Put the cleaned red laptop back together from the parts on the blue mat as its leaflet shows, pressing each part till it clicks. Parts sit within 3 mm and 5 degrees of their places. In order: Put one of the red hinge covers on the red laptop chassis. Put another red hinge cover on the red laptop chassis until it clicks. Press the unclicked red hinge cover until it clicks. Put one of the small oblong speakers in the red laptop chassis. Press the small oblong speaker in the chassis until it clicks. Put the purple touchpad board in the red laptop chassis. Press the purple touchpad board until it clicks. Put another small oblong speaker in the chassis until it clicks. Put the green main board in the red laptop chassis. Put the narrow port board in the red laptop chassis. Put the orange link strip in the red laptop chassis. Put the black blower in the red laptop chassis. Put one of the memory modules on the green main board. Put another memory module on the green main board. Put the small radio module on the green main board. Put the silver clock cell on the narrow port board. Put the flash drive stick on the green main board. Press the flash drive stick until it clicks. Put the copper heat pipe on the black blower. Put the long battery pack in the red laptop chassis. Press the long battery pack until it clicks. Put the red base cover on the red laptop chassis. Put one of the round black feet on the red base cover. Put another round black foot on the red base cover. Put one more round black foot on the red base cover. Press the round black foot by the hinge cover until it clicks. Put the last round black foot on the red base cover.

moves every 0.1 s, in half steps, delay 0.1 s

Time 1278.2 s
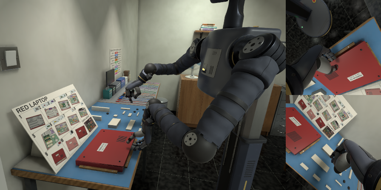C517 R487587501500600500400500492000t521544581i517548624m506544574r490540567l478539560e564544566 L491617431420559513442419509020t515470624i521436625m504435626r488436622l473433609e542570358

L506480499m500502499
L506486499
hold
Lm500499500
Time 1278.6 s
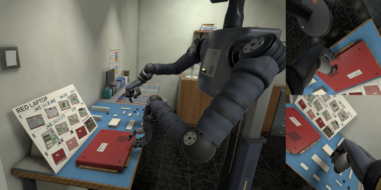C517 R487587501500600500400500492000t521544581i517548624m506544574r490540567l478539560e564544566 L491614431420559513442419509019t515470624i521436625m504436625r488436622l473433609e542569357

Lm500499500
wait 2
L500514500498502499500
L502524501
L502524501
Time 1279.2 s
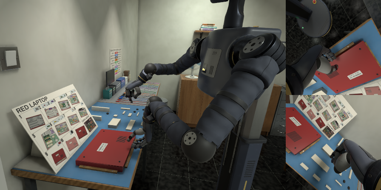C517 R487587501500600500400500492000t521544581i517548624m506544574r490540567l478539560e564544566 L491617431420559513442419510019t515470624i521436625m504436625r488436622l473433609e542570358

L500516500
L496506502
L493496502
L494488501
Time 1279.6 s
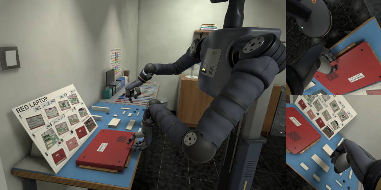C517 R487587501500600500400500492000t521544581i517548624m506544574r490540567l478539560e564544566 L491619431420559513442419510019t515470624i521436625m504436625r488436622l473433609e542570358

L497484500
L501482498m500501500
L506480499e503502500
L504486498
